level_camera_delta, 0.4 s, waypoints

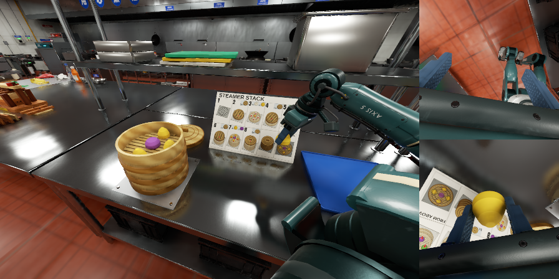R 267 286 431, -15 96 23, -83 1 -56, 48. L -523 74 -11, 0 100 0, 85 0 53, 110. Base. Head -32 34. Camera 1282, 0 56 83, 100 0 0

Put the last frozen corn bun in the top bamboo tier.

R354448454499451500490 L500500500 B500500500
